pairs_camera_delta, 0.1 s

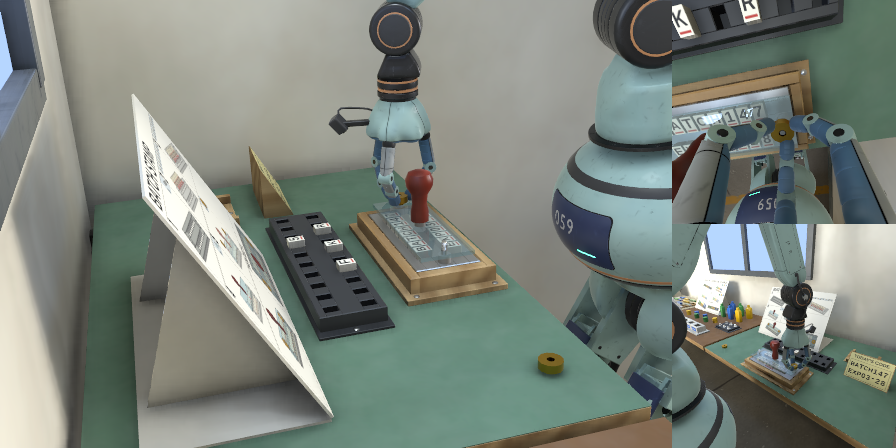R 98 -48 1212, 5 92 38, 43 -36 83, 21, tips 0 -20 146, 18 6 146, -12 11 146. Base. Camera 1307, -5 -92 -38

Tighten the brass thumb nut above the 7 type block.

position x=+0 y=-1 z=+0 rotation rx=+0.1 ry=+1.4 rz=+0.6 grip=-15 thumb thumb_x=+0 thumb_y=+20 thumb_z=-10 index index_x=-30 index_y=-10 index_z=-18 middle middle_x=+22 middle_y=-20 middle_z=-17 | base forward=+0 left=+0 turn_left=+0.0
